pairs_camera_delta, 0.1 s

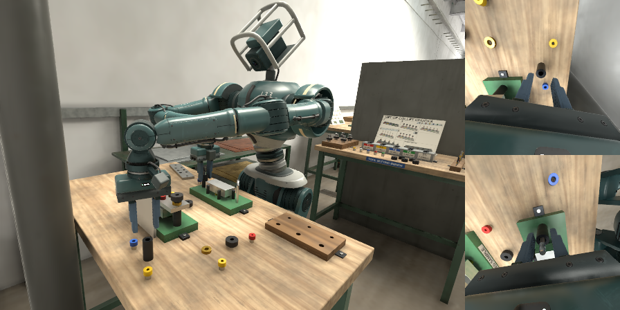R -110 84 997, -5 97 25, 72 -14 68, 31. L -201 160 581, -4 97 25, -88 8 -47, 36. Base. Camera 402, 5 -97 -25

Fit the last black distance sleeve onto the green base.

R: position x=+0 y=+0 z=+0 rotation rx=+0.1 ry=+0.0 rz=+0.0 | L: position x=+1 y=+21 z=+8 rotation rx=-0.3 ry=-0.2 rz=+0.6 | base forward=+0 left=+0 turn_left=+0.0
